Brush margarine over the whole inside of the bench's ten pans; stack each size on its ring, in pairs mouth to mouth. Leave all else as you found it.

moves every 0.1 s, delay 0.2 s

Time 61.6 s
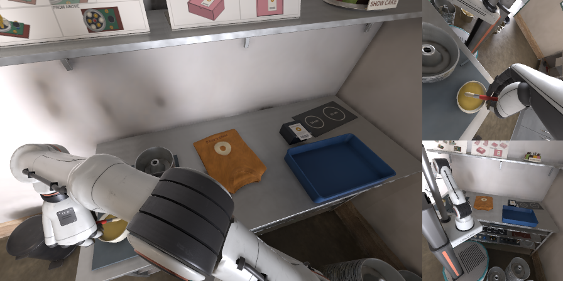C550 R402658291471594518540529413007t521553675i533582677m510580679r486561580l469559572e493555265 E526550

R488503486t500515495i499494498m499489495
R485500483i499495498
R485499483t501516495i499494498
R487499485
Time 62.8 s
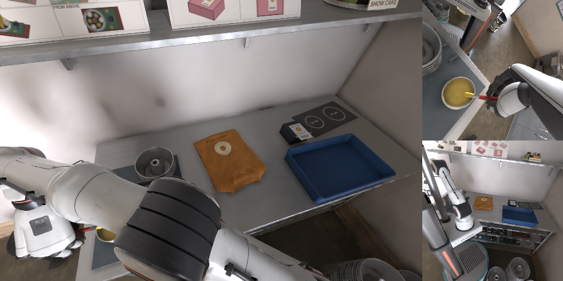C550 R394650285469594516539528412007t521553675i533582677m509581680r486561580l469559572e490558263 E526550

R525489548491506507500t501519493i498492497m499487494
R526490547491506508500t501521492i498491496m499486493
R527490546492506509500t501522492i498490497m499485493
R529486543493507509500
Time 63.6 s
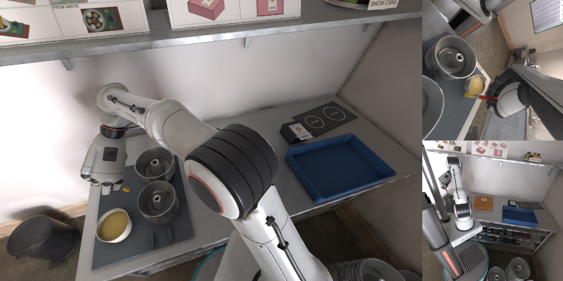C550 R415637322448585502516512402007t521553675i533582677m509580680r486561580l469559572e508552280 E526550

R534487535496507509500
R532493532497507509500
R527498527497507507500
R521500521498505506500
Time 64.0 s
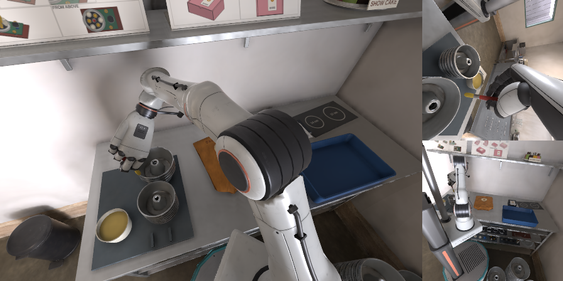C550 R429630338437577503504507400007t521553675i533582677m509580680r486561580l469559572e518549284 E526550

R514502514499503504500
R507501506
R503499501500501500500
Rt500519493i499492497m499487494
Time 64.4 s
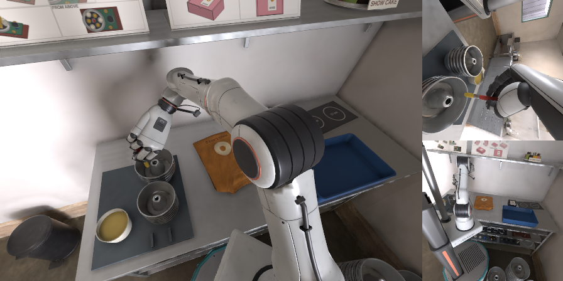C550 R436630346431572505497504400007t521553675i533582677m509580680r486561580l469559572e524550288 E526550

Rt500514495i499494497m500490495
hold
Ri499494498
hold
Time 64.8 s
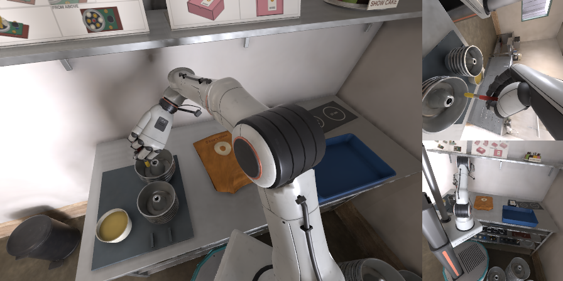C550 R437630346431572505497504400007t521553675i533582677m509580680r486561580l469559572e524550288 E526550

hold
R500499498
hold
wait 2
R504511497
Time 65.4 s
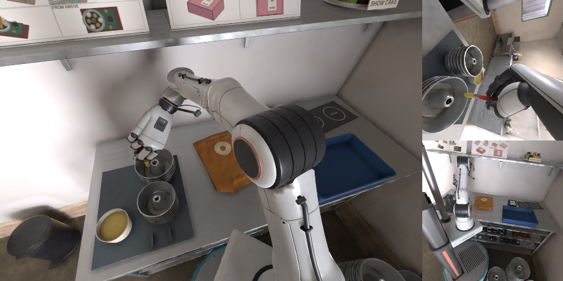C550 R437630346431572505497504400007t521552675i533582677m510581679r486561580l469559572e524549288 E526550

R506522494499501500500
R499525487t500516494
R489519482t500519493i498492497m499488494
R478510488t501522492i498491497m498487494
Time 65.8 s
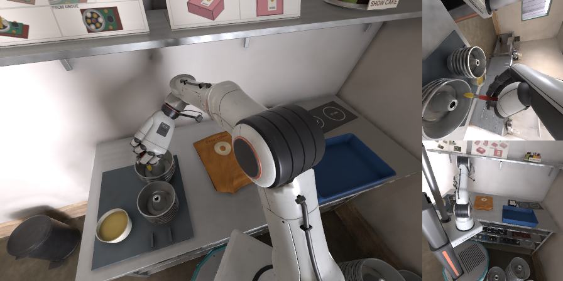C550 R438636345431572505496503400007t521552675i533582677m510580679r486561580l469559572e524550288 E526550

R471502501t501523491m498486493
R469499519
R473499533t501520493i499492497m499487494
R482499543t501522492i498490496m499486493
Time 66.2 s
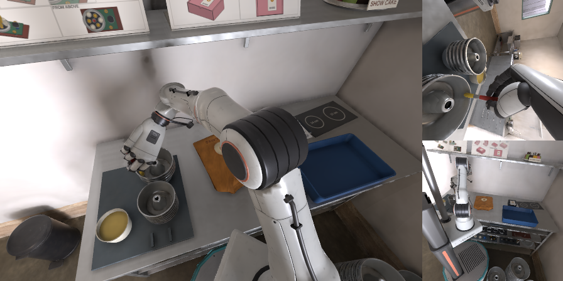C550 R429640342431572505496503400007t521553675i533581677m509580679r486561580l469559572e520552289 E526550

R494499547
R509499547
R521499544
R533499536
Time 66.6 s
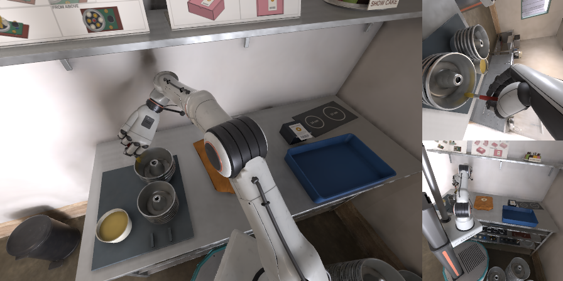C550 R421640361432573504497503400006t521553675i532582677m508580679r486561580l469559572e513567302 E526550

R542499526
R548498512
R549498499t501520493i499491497m500488494
R545498484t500517494i499493497m500489495
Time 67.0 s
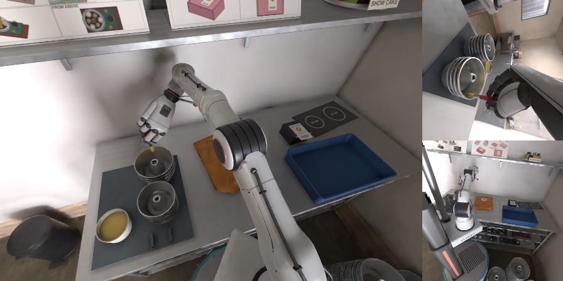C550 R436640375431572505496503400006t521553675i532582677m508580679r486561580l469559572e517577310 E526550

R540499473t501520493i499491497m500488495
R530499462t501523492i499490497m499487494
R520499455
R507499451
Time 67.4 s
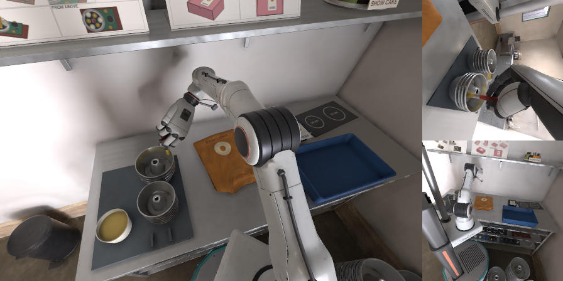C550 R454640367430572506495504400007t521553675i533582677m509580679r486561580l469559572e527563304 E526550

R494498450i498490496m500486493
R480499455
R469499462
R460499474
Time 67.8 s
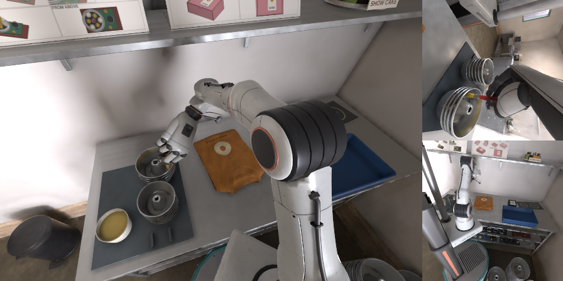C550 R455640347431572507495504400006t521553675i533581677m509580679r486561580l469559572e531549290 E526550

R455499485
R452499499
R454499512
R460499526
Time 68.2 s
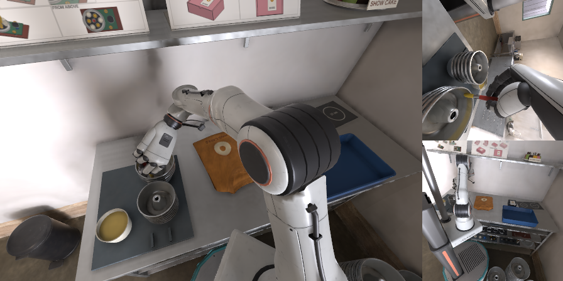C550 R437640338432573506496504400006t521553675i533581676m510581679r486561580l469559572e525547285 E526550

R469500536
R482501543
R495503547
R509504546
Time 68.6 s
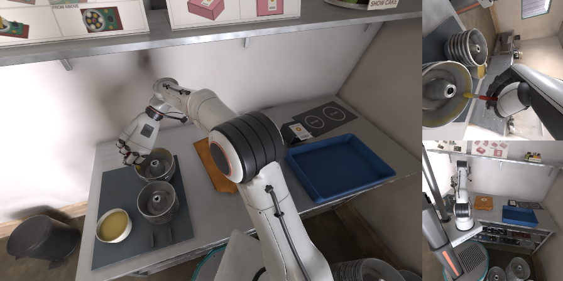C550 R422640351432573504497503400006t521553675i533581676m510581679r486561580l469559572e515559295 E526550

R521505542
R533505534
R537504524
R525501512
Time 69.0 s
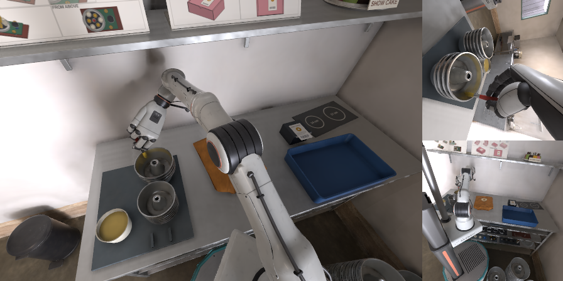C550 R427643369432573504497503400007t521553676i533581677m510580679r486561580l469559572e514575307 E526550

R509500503t501523491m498487494
R500500499
hold
R504499499
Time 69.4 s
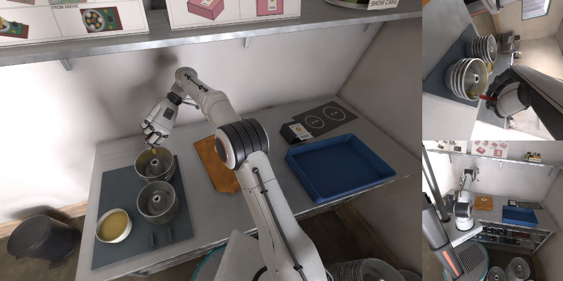C550 R435644374431572505496503400007t521553676i533581677m509580679r486561580l469559572e518577311 E526550

R520501497
R537503493
R543503484t500520492i498492497m500488495
R537504474t501523491i498490496m499487494
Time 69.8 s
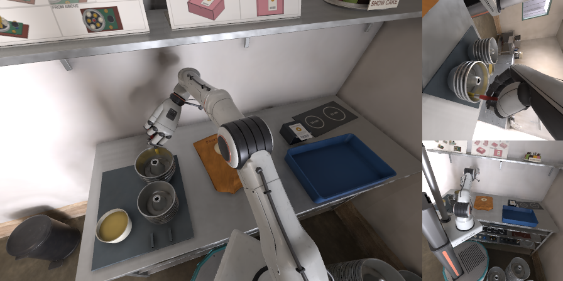C550 R441645374431572505496503400006t521553675i533581677m509580679r486561580l469559572e520574310 E526550

R527504464m499487494
R517504458
R505504456
R494504457
